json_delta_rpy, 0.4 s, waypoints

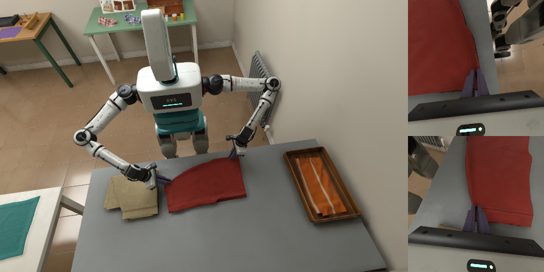R 415 -94 24, -8 53 -85, 99 15 0, 7. L 298 309 18, 1 -26 -97, -100 -1 0, 8. Base. Camera 898 115 1143, -58 3 -82, 11 99 -4

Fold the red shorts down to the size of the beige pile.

{"right": {"position": {"x": 1.2, "y": -6.9, "z": -3.6}, "rotation": {"roll": 0.0, "pitch": 0.0, "yaw": -2.5}, "grip": 0.07}, "left": {"position": {"x": -0.3, "y": 0.1, "z": -2.5}, "rotation": {"roll": 0.0, "pitch": 0.2, "yaw": 0.0}, "grip": 0.07}, "base": {"forward": 0.1, "left": 0.0, "turn_left": 0.0}}
